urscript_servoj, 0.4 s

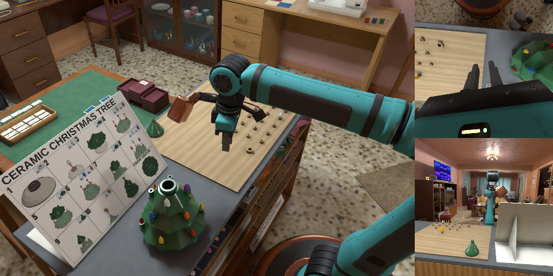R joints 6 -20 110 1 90 -14, 449 -36 188, 0 2 -100, -14 99 2, 22. Camera 227 590 812, 31 -67 -67, -91 -41 -1
servoj([0.1010, -0.3468, 1.9132, 0.0164, 1.5732, -0.2446])
rq_move(204)

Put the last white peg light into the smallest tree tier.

servoj([0.3780, -0.3413, 1.9602, 0.0052, 1.5213, -0.4031])
